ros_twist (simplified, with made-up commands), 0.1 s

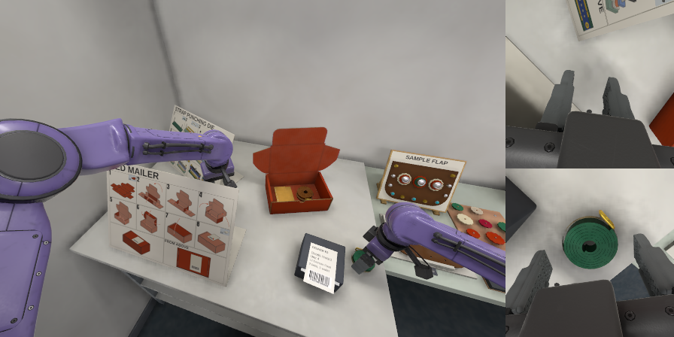R 372 -359 38, 4 3 -100, 55 -83 0, 94. L 607 100 129, 25 10 -96, 35 -94 0, 35. Base. Head -2 42. Camera 135 -3 632, 74 -3 -67, -4 -100 0

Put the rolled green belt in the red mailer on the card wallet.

right_twist: {linear: {x: -0.003, y: -0.002, z: -0.045}, angular: {x: 0.00, y: 0.00, z: 0.00}}
right_gripper: {position: 0.094}
left_twist: {linear: {x: 0.000, y: 0.000, z: 0.000}, angular: {x: 0.00, y: 0.00, z: 0.00}}
left_gripper: {position: 0.035}
cmd_vel: {linear: {x: 0.000, y: 0.000}, angular: {z: 0.00}}
head: {pan: 0.00, tilt: 0.00}
